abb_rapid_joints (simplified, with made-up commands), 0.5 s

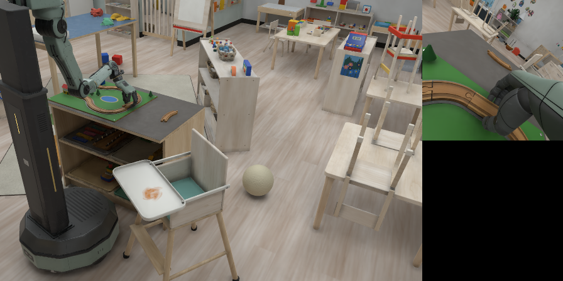R joints -20 15 84 -37 -103 92, 579 48 34, 0 0 -100, 18 -98 0, 35, tips 19 28 149, 30 83 150, 8 83 149, -13 52 67. Torso joints 673. Base. Camera -897 -1673 1095, 70 49 -51, 60 -79 7
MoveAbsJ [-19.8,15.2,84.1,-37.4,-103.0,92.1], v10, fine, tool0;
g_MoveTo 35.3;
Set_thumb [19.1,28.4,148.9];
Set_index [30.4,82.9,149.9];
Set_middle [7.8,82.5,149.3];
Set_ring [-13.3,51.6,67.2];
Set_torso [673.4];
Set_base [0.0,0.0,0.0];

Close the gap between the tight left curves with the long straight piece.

MoveAbsJ [-19.8,14.6,86.6,-37.5,-103.5,91.7], v20, fine, tool0;
g_MoveTo 20.3;
Set_thumb [19.5,37.5,146.9];
Set_index [29.6,78.1,149.0];
Set_middle [8.0,78.3,148.4];
Set_ring [-13.3,51.7,67.1];
